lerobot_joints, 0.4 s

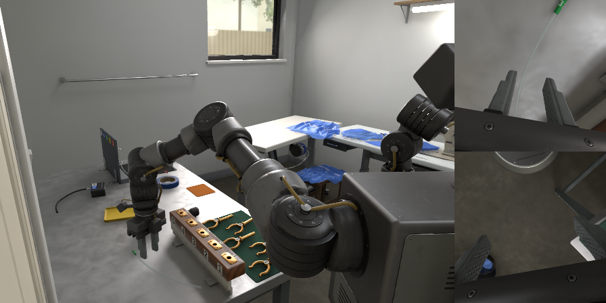R joints 123 5 -89 132 -69 26 -138, 315 -33 225, 0 0 -100, 0 100 0, 110. L joints 108 16 119 87 56 20 40, 462 600 61, 0 0 -100, 81 -58 0, 36. Torso joints 670. Base. Camera -379 395 641, 95 -3 -30, -4 -100 0
{"right_j1.pos": 122.9, "right_j2.pos": 4.7, "right_j3.pos": -88.8, "right_j4.pos": 131.9, "right_j5.pos": -69.3, "right_j6.pos": 26.4, "right_j7.pos": -137.5, "right_grip.pos": 100, "left_j1.pos": 108.4, "left_j2.pos": 15.7, "left_j3.pos": 119.3, "left_j4.pos": 86.9, "left_j5.pos": 56.4, "left_j6.pos": 19.6, "left_j7.pos": 40.5, "left_grip.pos": 33, "t1.pos": 669.8, "forward.pos": 0.0, "left.pos": 0.0, "turn_left.pos": 0.0}

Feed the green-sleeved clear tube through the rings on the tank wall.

{"right_j1.pos": 122.9, "right_j2.pos": 4.7, "right_j3.pos": -88.8, "right_j4.pos": 132.0, "right_j5.pos": -69.3, "right_j6.pos": 26.4, "right_j7.pos": -137.5, "right_grip.pos": 100, "left_j1.pos": 104.0, "left_j2.pos": 17.0, "left_j3.pos": 120.1, "left_j4.pos": 84.5, "left_j5.pos": 56.7, "left_j6.pos": 16.3, "left_j7.pos": 34.2, "left_grip.pos": 33, "t1.pos": 669.9, "forward.pos": 0.0, "left.pos": 0.0, "turn_left.pos": 0.0}
